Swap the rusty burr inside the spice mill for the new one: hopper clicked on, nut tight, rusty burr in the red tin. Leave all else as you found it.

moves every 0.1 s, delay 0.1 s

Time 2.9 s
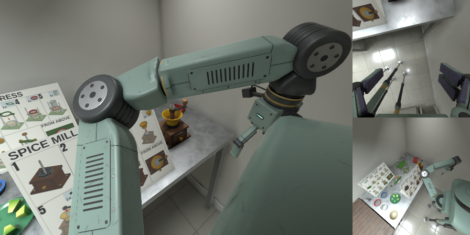C535 R551572322496599512589498545120e467538316 E449535

hold
E510500
E534501
E568503
E600504
E621505
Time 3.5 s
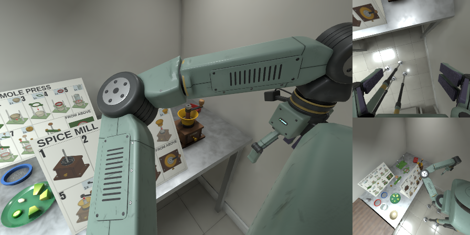C535 R565572312498599512595498530120e481537320 E459535

E625504
E610504
E579503
hold
hold
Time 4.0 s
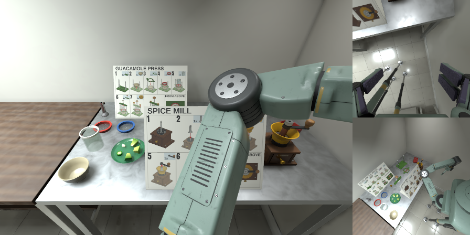C536 R600572265505599511597498475120e533537316 E491536

hold
hold
hold
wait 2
R498497509501500500500
R497494520502499500460
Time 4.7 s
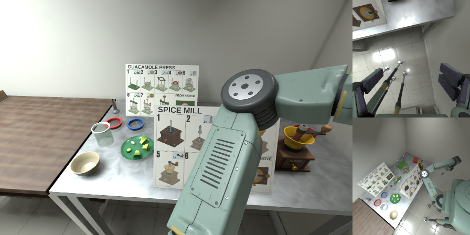C537 R602571261505599511596498471120e536537314 E493537

R493489534503498499460
R490486543504498499460
R486484548505498500462e473501512
R484484549505497500500e472501511
R481484550506497500500e469500510
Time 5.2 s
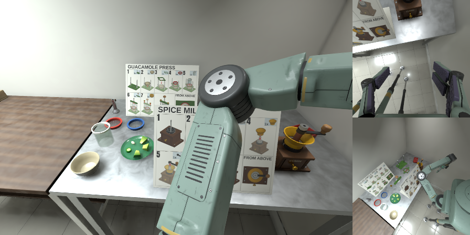C537 R597565281506598517596499474093e526536319 E493537

R479485549506497500500e468499508
R476485548506497500500
R475485548506497499500e462496504
R473485547506497499500e461493501
R471486546506497500500e461494500
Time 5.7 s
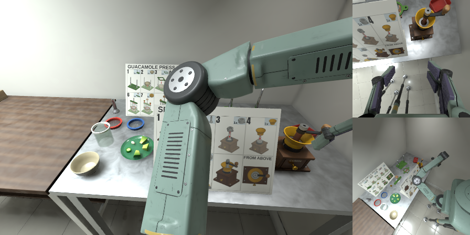C537 R585557306506596527598500479076e509536323 E493537

R469486545506498500500e462496499
R468488544505498500500e462499498
R467489543505497500500
R466489542506497500500
R464490541506497499500e461498492
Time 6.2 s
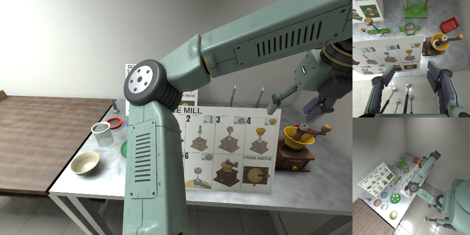C537 R569550329505593536599501483076e489535323 E493537

R463492540506497499500e459494487
R461492540506497500500
R461494538505498500500
R460495538505497499500
R459496536506497499500
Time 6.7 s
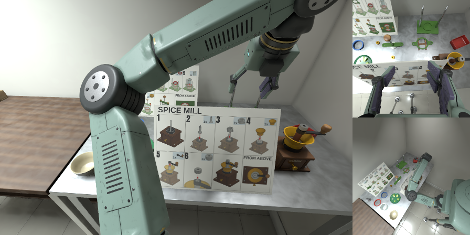C537 R549547350505589544599501488076e469536318 E493537

R457496536506497500500
R456498535506497500500
R456499533505497500500e473515492
R456501532505497500500
R455502531506497500500
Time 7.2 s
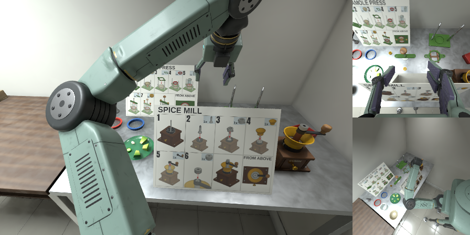C537 R527545368503585553600501493076e454542314 E493537

R453503530506497500500
R454504527505498499500
R457504525505498499500
R468504518504498500500
R479503512503498500500
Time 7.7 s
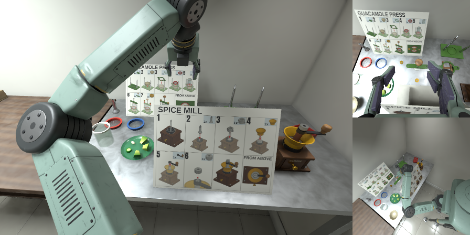C537 R504547383502580560600500497076e441550308 E493537

R490502506
hold
hold
hold
hold
hold
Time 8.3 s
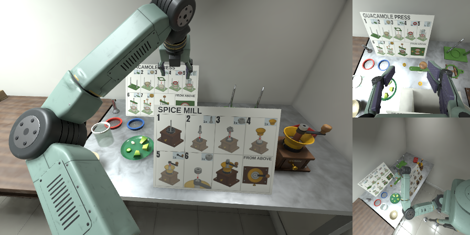C537 R500548385501579562600500498076e438552306 E493537

B498497499
B495492497
B491486494
B488481491
B485476489
B481471487
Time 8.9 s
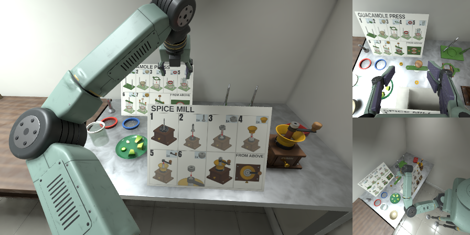C537 R500548385501579562600500498076e438552306 E493537

B479467486
B476463484
B474460482
B473458481
B473457481
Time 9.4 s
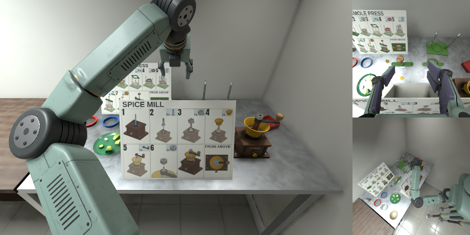C537 R500548385501579562600500499076e438551306 E493537

B472457481
B471456480
B472457481
B473458482
B475461483
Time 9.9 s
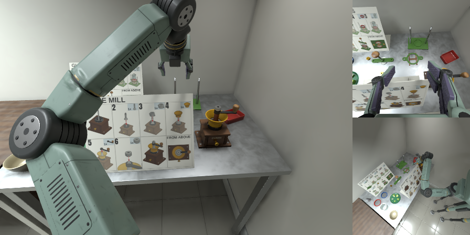C536 R500548385501579562600500499076e437552307 E493537

B477465484
B480469486
B483473488
B486477490
B489483492
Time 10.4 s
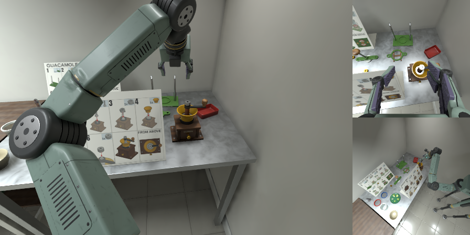C536 R500548385501579562600500499076e438551307 E493537

B493488495
B496494497
hold
hold
hold
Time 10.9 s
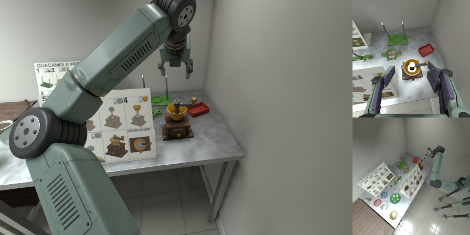C537 R500548385501579562600500499076e438551306 E493537

hold
R500507505499502502500
R500514510499505504500
R500525515497509507500
R501532517496514510500
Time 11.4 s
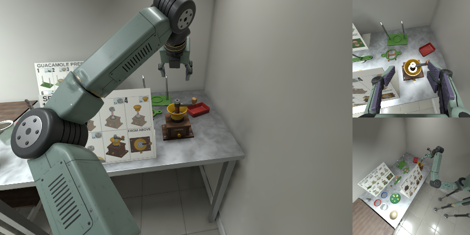C536 R500550387501579561600503495076e438552307 E493537

R501536517495516511500
R500534515496515510500
R500527512497511507500
R500518508499506504500
R500509504500502502500
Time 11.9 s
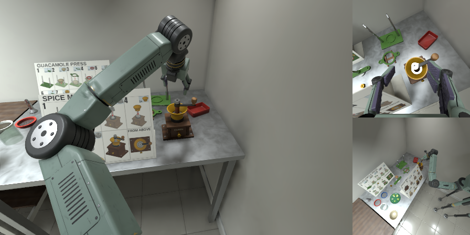C537 R500567395501584555594518471076e439558310 E493537

R500503501500501501500
hold
hold
R500502501496503501468
R501505502492507502500
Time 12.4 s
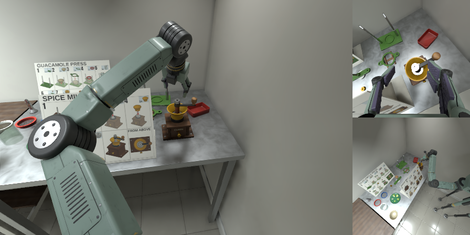C537 R500569396501584555593520469076e439559311 E493537

R502508504487512503500
R502511505483515504500
R503512506480517505500e527487516
R503512507480518506500e533484518
R502511506480517506500e537485518
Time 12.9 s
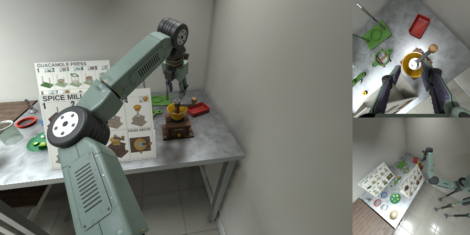C537 R501574398505595531582514445045e447556316 E493537

R502512506481517506500e540485517
R501515505485513504500e532492513
R501518503490510503500
R500517501495505502500
R500513500499501501470
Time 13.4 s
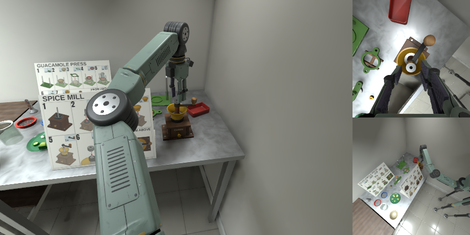C537 R502581401501600501564500423044e464552324 E493537

R499507500
hold
R500501500500500500500
R501500500
hold
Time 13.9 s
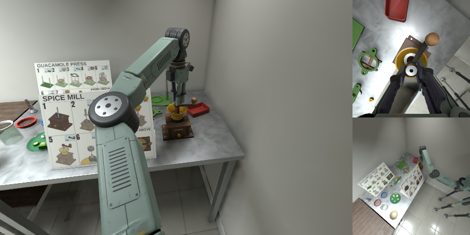C537 R502585401500600500564500423024e464554325 E493537

hold
hold
hold
hold
R501500500500478500500
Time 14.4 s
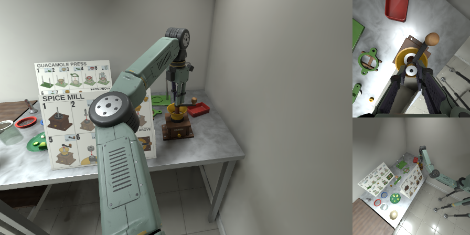C537 R502585401500600500563500423024e464553325 E493537

R501500500500455500500
R501500500500443500500
R501500500500442500500
R501500500500441500500
R501500500500442500500
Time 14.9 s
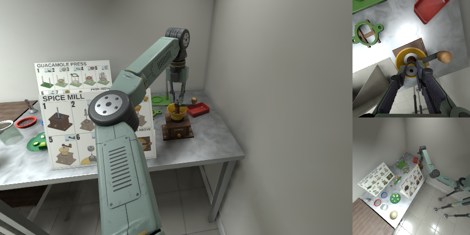C537 R502585401500600500599500484024e464552324 E493537

R501500500500442500500
R501500500500441500500
R501500500500442500500
R501500500500441500500
R501500500500441500500e500499499
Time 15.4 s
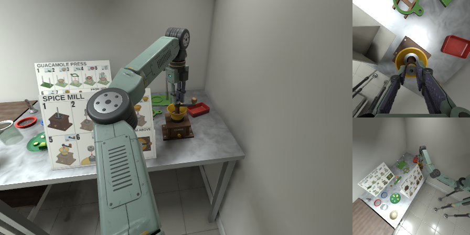C537 R502585401500600500564500577024e464550324 E493537

R501500500500442500500
R501500500500443500500
R501500500500444500500
R501500500500450500500
R501500500500460500500
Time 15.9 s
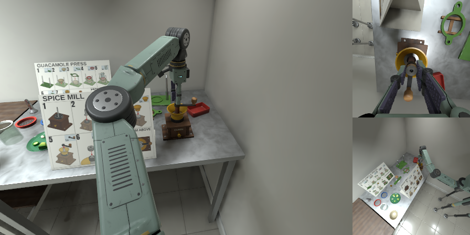C537 R502584401500600500467500594024e464549323 E493537

R501500500500476500500
hold
hold
hold
R501500500500500500510
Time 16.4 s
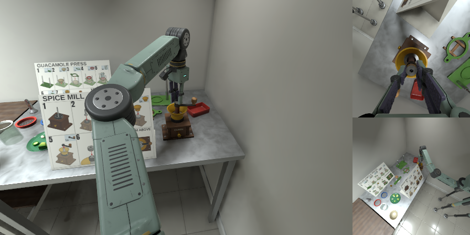C537 R502584401500600500433500575024e464548323 E493537

hold
hold
hold
R499500500500512500500
R499500500500531500500
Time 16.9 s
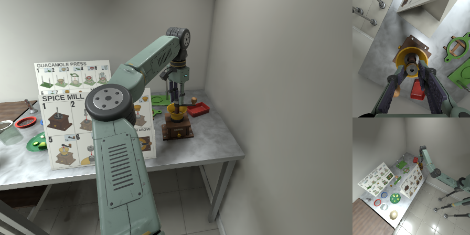C537 R502584401500600500433500574034e464548323 E493537

R499500500500547500500
R500500500500554500500
R500500500500558500500
R500500500500559500500
R499500500500558500500
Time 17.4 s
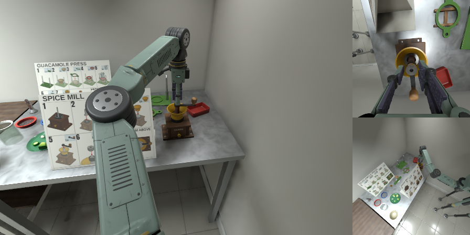C537 R502584401500600500506500600034e464549323 E493537

R500500500500559500500
R500500500500559500500
R500500500500558500500
R500500500500557500500
R500500500500558500500
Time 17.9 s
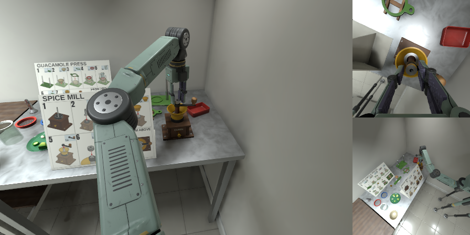C537 R502584401500600500589500545034e464551324 E493537

R500500500500557500500
R500500500500558500500
R500500500500558500500
R500500501500559500500
R500500501500559500500
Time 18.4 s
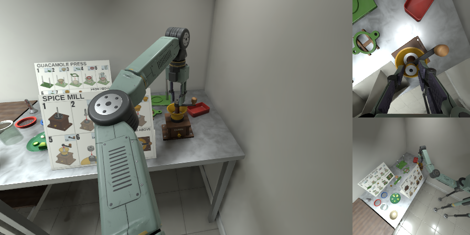C537 R502584401500600500584500446034e464552324 E493537

R500500500500558500500e499498498
R500500500500558500500
R500500500500558500500
R501500500500559499500
R500500500500559499500
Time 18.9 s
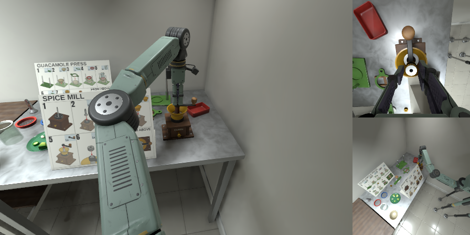C537 R502584401500600500496500400034e464552324 E493537

R500500500500558500500
R500501500500558500500
R501501500500558500500
R500500500500558500500
R500499500500552500500
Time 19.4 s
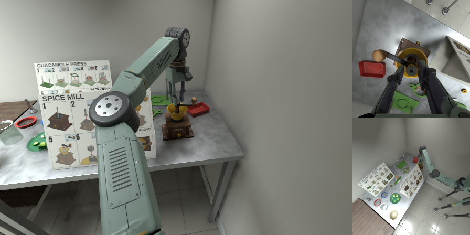C537 R502584401500600500411500454034e464553325 E493537

R500500500500543500500
R500500500500529500500
R500500500500514500500
hold
hold
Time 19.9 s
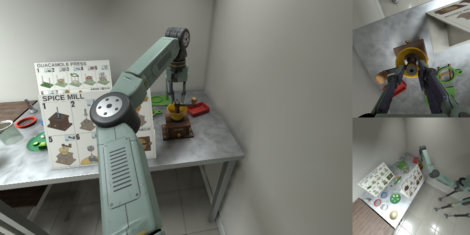C537 R502584401500600500402500517034e464554325 E493537

R500500500500500500480
hold
hold
hold
hold
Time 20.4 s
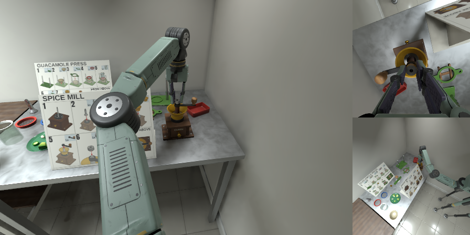C537 R502584401500600500402500518024e464554325 E493537

hold
hold
hold
R500500499500489500500
R501500500500469500500e500491497
